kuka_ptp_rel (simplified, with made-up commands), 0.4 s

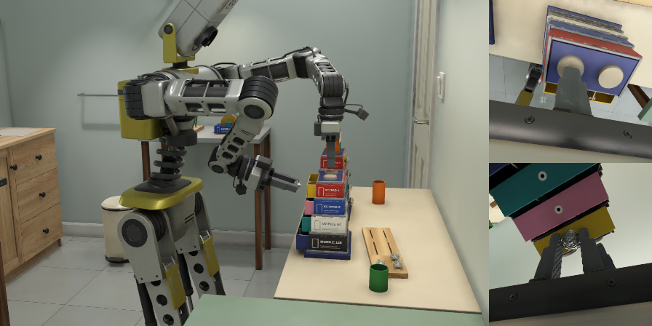R joints 94 -1 -140 131 4 -104 -25, 374 -5 172, 91 26 -33, -18 95 26, 22. L joints 103 17 -105 87 103 -80 77, 466 40 228, 1 0 -100, 18 -98 0, 0. Torso joints 468. Base. Camera 813 -1464 577, -36 91 -22, 93 37 -2

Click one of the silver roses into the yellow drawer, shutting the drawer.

R: PTP_REL {A1 0.12, A2 0.21, A3 -0.08, A4 -0.23, A5 -0.08, A6 0.52, A7 0.02}
R: GRIP(0.4)
L: PTP_REL {A1 -1.90, A2 -0.28, A3 -0.80, A4 -0.38, A5 -1.52, A6 1.46, A7 0.05}
L: GRIP(0.4)
